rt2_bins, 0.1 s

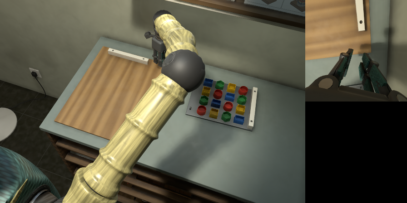R 890 -245 96, 1 0 -100, 90 -43 1, 28. Base. Camera -14 -488 1091, 54 17 -82, 31 -95 1

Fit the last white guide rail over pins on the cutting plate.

0 132 146 127 129 128 139 190 128 128 128
